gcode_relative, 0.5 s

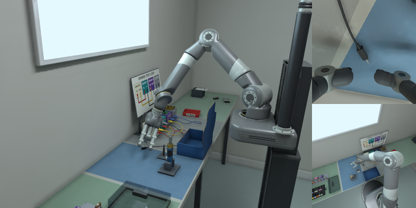R 628 74 857, 31 20 -93, -34 94 9, 28, tips 0 -27 158, 30 125 157, 0 25 160, -30 122 159. Base. Camera 135 1336 1506, 31 -90 -30, -94 -33 2

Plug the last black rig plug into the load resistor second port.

G91 G1 X0.3 Y0.7 Z-8.7 A0.0 B0.0 C0.0 S28.3
